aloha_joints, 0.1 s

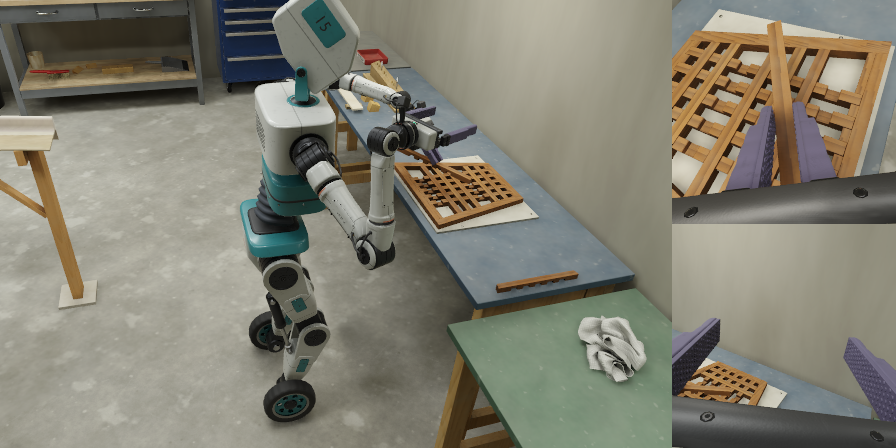R joints 34 57 46 128 -87 89 11, 391 -354 492, 90 43 -7, 43 -90 -1, 128. L joints 84 44 -89 95 -84 40 -14, 585 55 125, 38 -65 -66, -86 -50 0, 19. Torso joints 380. Base. Camera -294 -1591 1130, 24 78 -58, 96 -27 4
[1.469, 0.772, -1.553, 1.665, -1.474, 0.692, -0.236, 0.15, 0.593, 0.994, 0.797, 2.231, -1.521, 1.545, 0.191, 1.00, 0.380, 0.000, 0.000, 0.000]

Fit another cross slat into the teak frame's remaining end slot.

[1.403, 0.703, -1.514, 1.577, -1.348, 0.740, -0.483, 0.00, 0.593, 0.994, 0.798, 2.231, -1.520, 1.545, 0.191, 1.00, 0.380, 0.000, 0.000, 0.000]
